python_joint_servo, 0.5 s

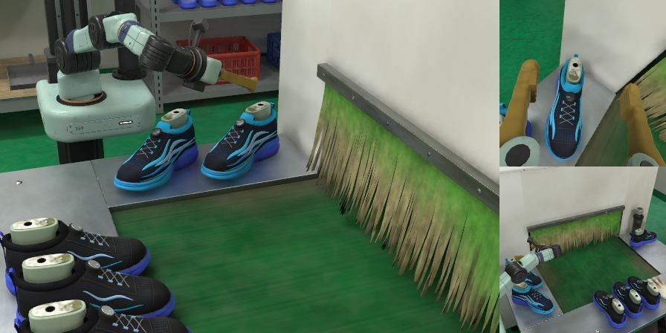R joints -14 54 42 -118 -100 -102, 349 275 214, -43 79 -44, 88 48 0, 100. Torso joints 539. Camera 1631 -173 710, -83 32 -46, 35 94 2
arm.servo_j([-0.249, 0.940, 0.731, -2.060, -1.748, -1.775])
arm.gripper.move(0.100)
torso.move(0.539)

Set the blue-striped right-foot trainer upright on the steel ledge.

finish()
